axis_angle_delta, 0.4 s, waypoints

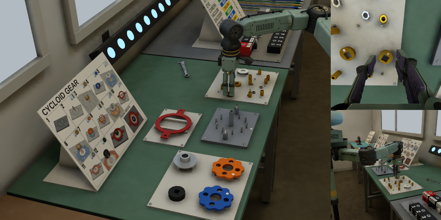R 607 -229 32, 0 0 -100, 27 96 -1, 45. Base. Camera 679 1383 912, 10 -85 -52, -99 -8 -6

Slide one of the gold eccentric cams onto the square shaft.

position: 0.0 0.0 -1.2; rotation: -0.47 -0.65 -0.60 0.1
base: 0.0 0.0 0.0
